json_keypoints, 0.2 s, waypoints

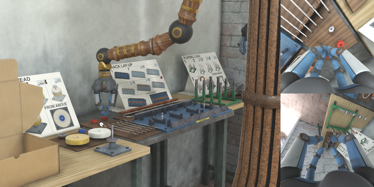R 501 -376 1129, 31 -10 -95, 93 -19 32, 44, tips 0 -32 179, 31 0 178, 0 31 178, -31 0 178. L 544 543 865, 1 1 -100, -32 95 0, 1, tips 0 9 180, 11 0 181, 0 -11 181, -11 0 181. Base. Camera -1326 1398 1353, 85 -48 -19, -49 -87 0
{"right": {"points": [464.1, -363.7, 1242.3, 471.7, -369.8, 1118.6, 530.6, -382.0, 1139.1], "thumb": [0.0, -32.0, 179.1], "index": [31.2, 0.0, 178.5], "middle": [0.0, 31.2, 178.5], "ring": [-31.2, 0.0, 178.5]}, "left": {"points": [543.2, 542.2, 985.4, 540.6, 552.7, 865.5, 547.2, 533.1, 865.4], "thumb": [0.0, 9.2, 179.9], "index": [11.5, 0.1, 180.9], "middle": [0.3, -11.0, 180.9], "ring": [-10.9, -0.4, 180.9]}, "base": [0.0, 0.0, 0.000]}

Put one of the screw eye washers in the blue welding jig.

{"right": {"points": [464.2, -364.1, 1242.1, 471.7, -370.2, 1118.3, 530.6, -382.3, 1138.8], "thumb": [0.0, -32.7, 178.2], "index": [31.5, 0.0, 178.6], "middle": [0.0, 31.5, 178.6], "ring": [-31.5, 0.0, 178.6]}, "left": {"points": [545.0, 542.3, 995.5, 542.4, 552.3, 875.6, 548.7, 533.3, 875.5], "thumb": [0.0, -22.3, 156.2], "index": [-34.4, 0.2, 142.9], "middle": [0.2, 34.0, 142.8], "ring": [33.9, -0.1, 142.0]}, "base": [0.0, -0.1, 0.000]}
